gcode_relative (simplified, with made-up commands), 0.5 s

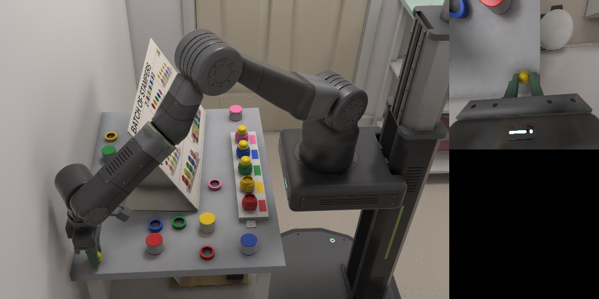R 646 274 25, 0 0 -100, -1 100 0, 23. Base. Camera 385 1047 1013, -4 -75 -66, -100 5 0

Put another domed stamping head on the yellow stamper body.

G91 G1 X-45.5 Y-11.6 Z42.9 A0.0 B-0.6 C-1.0 S17.6
